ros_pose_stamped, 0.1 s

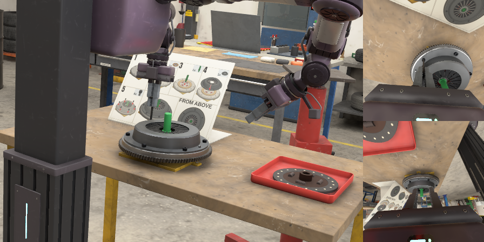R 351 -272 988, 0 70 -71, -100 0 0, 30. L 439 119 938, -13 -3 -99, 25 -97 0, 5. Base. Camera -891 -815 1296, 83 51 -24, 54 -84 9
right_pose: {position: {x: 0.3507, y: -0.2716, z: 0.9876}, orientation: {x: -0.653, y: 0.655, z: 0.268, w: 0.271}}
right_gripper: {position: 0.0296}
left_pose: {position: {x: 0.4390, y: 0.1185, z: 0.9385}, orientation: {x: 0.990, y: 0.127, z: -0.065, w: 0.008}}
left_gripper: {position: 0.0053}
base: {forward: 0.0000, left: 0.0000, turn_left: 0.000}

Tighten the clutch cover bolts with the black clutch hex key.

right_pose: {position: {x: 0.3508, y: -0.2717, z: 0.9875}, orientation: {x: -0.653, y: 0.654, z: 0.268, w: 0.271}}
left_pose: {position: {x: 0.4332, y: 0.1167, z: 0.9370}, orientation: {x: 0.989, y: 0.145, z: -0.028, w: 0.002}}
left_gripper: {position: 0.0000}
base: {forward: -0.0001, left: -0.0001, turn_left: 0.000}
